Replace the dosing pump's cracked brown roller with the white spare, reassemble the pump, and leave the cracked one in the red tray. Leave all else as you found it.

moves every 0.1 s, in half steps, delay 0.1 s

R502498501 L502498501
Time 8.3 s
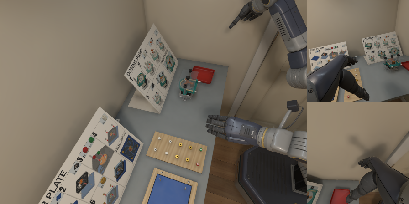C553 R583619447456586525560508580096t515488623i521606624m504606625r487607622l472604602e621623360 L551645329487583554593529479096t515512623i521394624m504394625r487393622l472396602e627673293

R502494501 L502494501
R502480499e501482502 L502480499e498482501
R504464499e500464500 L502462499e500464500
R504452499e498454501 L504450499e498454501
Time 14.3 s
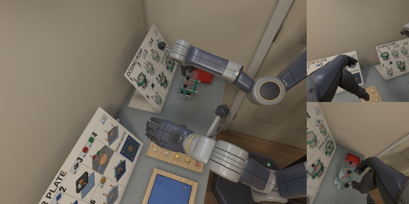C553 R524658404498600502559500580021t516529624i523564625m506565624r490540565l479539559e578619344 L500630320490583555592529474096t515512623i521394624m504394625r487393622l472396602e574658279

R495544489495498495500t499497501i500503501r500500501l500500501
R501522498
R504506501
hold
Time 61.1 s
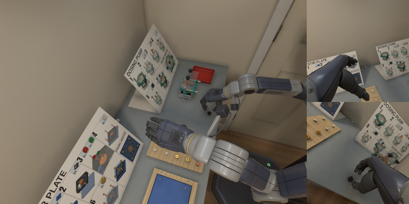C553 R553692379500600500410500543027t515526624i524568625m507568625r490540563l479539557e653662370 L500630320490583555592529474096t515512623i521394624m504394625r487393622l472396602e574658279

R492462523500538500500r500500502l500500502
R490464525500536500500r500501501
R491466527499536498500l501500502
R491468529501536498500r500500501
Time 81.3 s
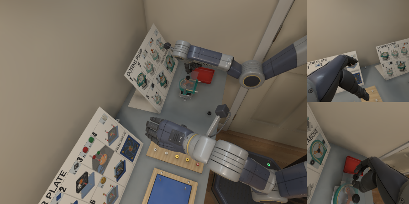C553 R533673428500600500571500571021t515529625i524565626m507565625r490540566l479539560e586638381 L500630320490583555592529474096t515512623i521394624m504394625r487393622l472396602e574658279

R504498501
hold
Rt500506500i500493500m500495500
R502500499500498500500
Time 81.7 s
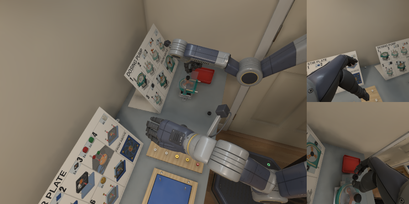C553 R533673428500600500576500565021t515529625i524565626m507565625r490540566l479539560e584636382 L500630320490583555592529474096t515512623i521394624m504394625r487393622l472396602e574658279

R502500499500496500500t500506500i500493500m500494500
R502498499500494500500t500501499i500498499m500494500
R502498499500486500500t500505498i499495498m500498499
R502500499500470500500t501510497i499493498m499497498r500500498l500501498
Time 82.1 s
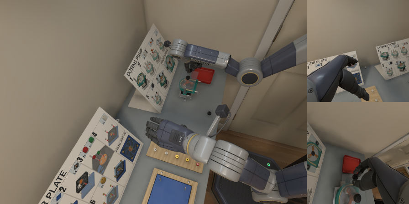C553 R533673428500600500573500568014t515531625i524560626m507560626r490540566l479539560e585638382 L500630320490583555592529474096t515512623i521394624m504394625r487393622l472396602e574658279

R502500499500448500500t501512497r500500497l501500497
R502498499500420500500l501500497
R504500499500398500500r500500497l501500497
R504500499500390500500m500496498r500500497
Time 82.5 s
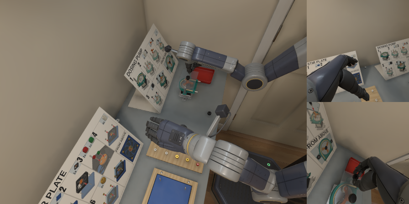C553 R533673428500600500534500594012t515533625i525560626m506560626r490540563l479539557e598649381 L500630320490583555592529474096t515512623i521394624m504394625r487393622l472396602e574658279

R504500499500388500500t500511497i498492497l500500498
R502500499500388500500t500512497m500495498r500500497l500500498
R502500499500388500500i498491497l500500498
R504500499500388500500t501512496r500501497l500501498
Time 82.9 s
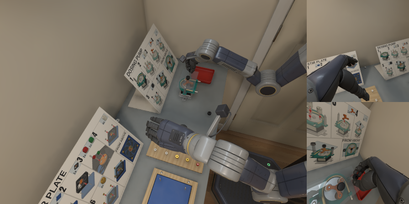C553 R533673428500600500462500593012t515533625i524560626m506560625r490540560l479539554e611656382 L500630320490583555592529474096t515512623i521394624m504394625r487393622l472396602e574658279

R504500499498390501500l500501498
R502500501498390501500m500494497
R502500501498388501500r500501499l500501499
R502498501498388501500
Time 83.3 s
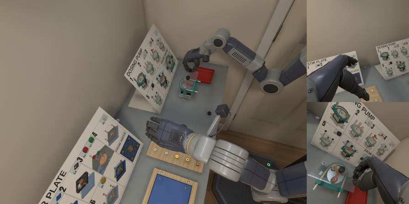C553 R533673428501600500403501525011t515533624i525560626m506560625r490541557l479540552e616657389 L500630320490583555592529474096t515512623i521394624m504394625r487393622l472396602e574658279

R502498499500388500500
R502498499500388500500m500495498r499501499l500501499
R502498499498388501500
R502498499498388501500
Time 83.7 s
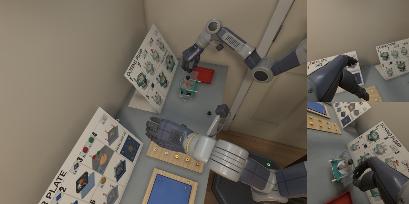C553 R533673429501600500417501445012t515533624i524559626m506560625r490542556l478542551e606647403 L500630320490583555592529474096t515512623i521394624m504394625r487393622l472396602e574658279

R500498500501390502500
R500498500501394502500
R501498498500408500500
R502498499500446500500
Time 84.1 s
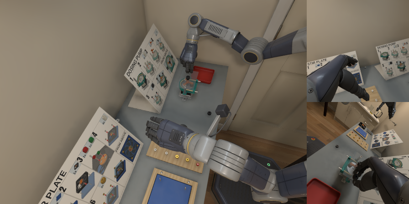C553 R533673429500600500482500402012t515533624i525559626m506560625r490542556l478542551e594628414 L500630320490583555592529474096t515512623i521394624m504394625r487393622l472396602e574658279

hold
R504498499501498502500
hold
R502498499500500500500
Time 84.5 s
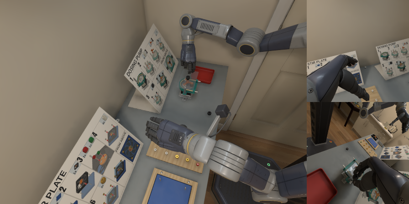C553 R533673429500600500498500400012t515533624i525559626m506560625r490542556l478542551e593626414 L500630320490583555592529474096t515512623i521394624m504394625r487393622l472396602e574658279

hold
hold
R502498499500504500500t501509498i498494498m500497499
R502498499500510500500t500503500i499498500m500499500
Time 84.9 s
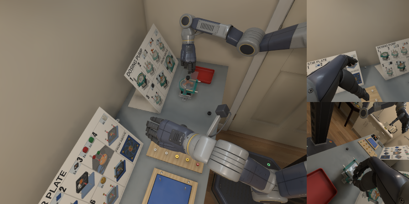C553 R533673429500600500498500400012t515533624i525559626m506560625r490542556l478542551e592626415 L500630320490583555592529474096t515512623i521394624m504394625r487393622l472396602e574658279

R502498499500524500500t500499500i500501500m500501500
R501500498500544500500t500498500i500502500m500502500
R503500497502572499500t500497499i500503499m500503499
R504500499502598499500t500496500i500504500m500504500
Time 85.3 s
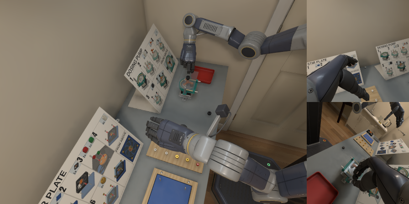C553 R533673429500600500472500404016t514531625i524562626m506562625r490542556l478542551e599636412 L500630320490583555592529474096t515512623i521394624m504394625r487393622l472396602e574658279

R504498499501610502500i500503500m500503500
R503498497501612502500t501499500i500503500r500500503l500499503
R503498497500610500500r500499504
R503498497500610500500i499500499r501497504l501498506
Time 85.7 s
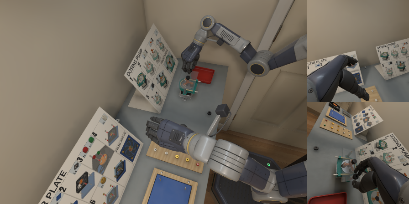C553 R533673429500600500411500454022t515528624i524566626m506565625r490542558l478541552e611652398 L500630320490583555592529474096t515512623i521394624m504394625r487393622l472396602e574658279

R501498496500612500500r500499505l501499503
R501498496500612500500l501498503
R501498498500612500500r500500504l501499503
R499498498500610500500r500500502
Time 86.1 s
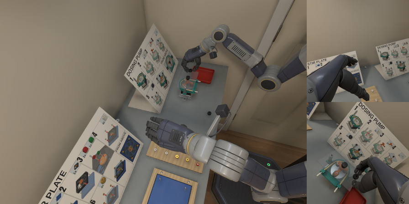C553 R534673429501600500403501525022t515528624i523565625m506565625r490540563l479540556e617657388 L500630320490583555592529474096t515512623i521394624m504394625r487393622l472396602e574658279

R499498496502610499500r500500502l500500502
R499498496502612499500
R498498499502612499500r500500501
R498498499499612498500
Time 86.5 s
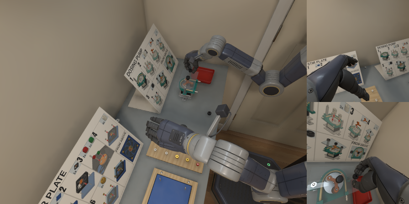C553 R533673428499600500463500593022t515528624i523565625m506565625r490540566l479539559e609656382 L500630320490583555592529474096t515512623i521394624m504394625r487393622l472396602e574658279

R499498498499614498500
R501498498499614498500
R502498499499612498500
R502496499500604500500
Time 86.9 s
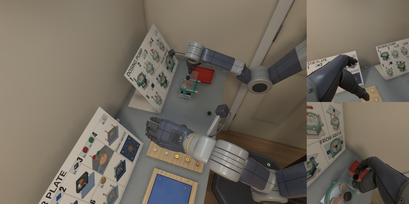C553 R533673428500600500545500589022t515528624i523565625m506565625r490540566l479539559e590643381 L500630320490583555592529474096t515512623i521394624m504394625r487393622l472396602e574658279

R501496498502564499500
R501496498502522499500
R504498499
hold
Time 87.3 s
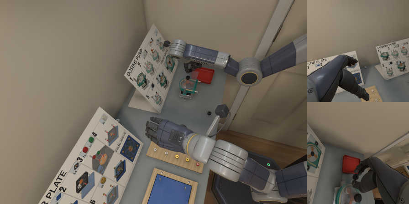C553 R533673428500600501576499565022t515528624i523565625m506565625r490540566l479539559e584636382 L500630320490583555592529474096t515512623i521394624m504394625r487393622l472396602e574658279

hold
hold
Rt500505500i500496500m500495500
R502500501498498501500
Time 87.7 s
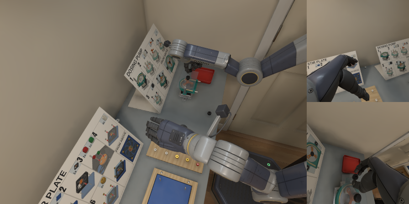C553 R533673428500600501576499566022t515529624i523565625m506565625r490540566l479539559e584636382 L500630320490583555592529474096t515512623i521394624m504394625r487393622l472396602e574658279

R502498501498494501500i500495500m500495500
R502498499500490500500t500499500i500495500m500495500
R502498499500476500500t500502500i500499500m500499500
R502500499500456500500t500507498i500498499m500498498r500500499l500500499
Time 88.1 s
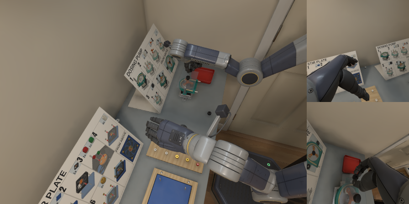C553 R533673428500600500573500569015t515531625i524561626m506560626r490540566l479539559e585637382 L500630320490583555592529474096t515512623i521394624m504394625r487393622l472396602e574658279

R502500499501428502500t501512496i499497498m500497497r500500497l501500498
R504500499501402502500t500509497m500497498l501501497
R504498499500390500500t500507498r500500497
R504498501500390500500t500508498i499496499m500496499r500500497l501500497e584550511
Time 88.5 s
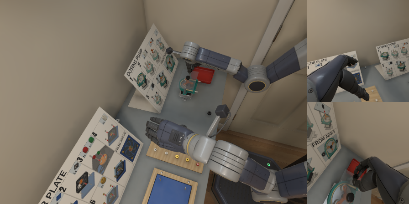C553 R533673428500600500519500598013t516533624i524562625m506560625r490540563l479539557e601651381 L500630320490583555592529474096t515512623i521394624m504394625r487393622l472396602e574658279

R502498501500390500500t499509498i499495499m500495499r500500497l500500498
R502498499500388500500t499510497m500495498r500500497l500500498
R502498499500388500500r500501497l500500498
R502498499500388500500l500501498
